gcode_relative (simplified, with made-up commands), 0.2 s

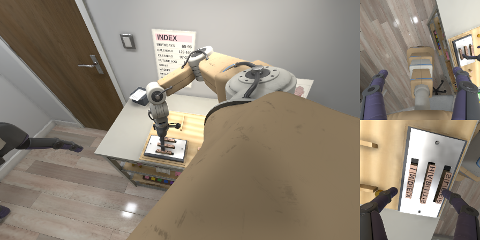R 311 -349 83, 0 0 -100, -49 87 0, 89, tips 0 -53 146, 0 52 146. L 347 -2 409, 0 0 -100, 0 -100 0, 126, tips 0 75 146, 0 -74 147. Base. Head -60 50. Camera 54 -70 696, 32 -56 -77, -87 -50 0

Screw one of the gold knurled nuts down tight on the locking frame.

T1 G91 G1 X10.6 Y-9.5 Z0.3 A0.1 B0.1 C8.0 S74.6
T1 M100 (thumb) 0.0 4.8 0.2
T1 M100 (index) 0.0 -7.1 -0.1
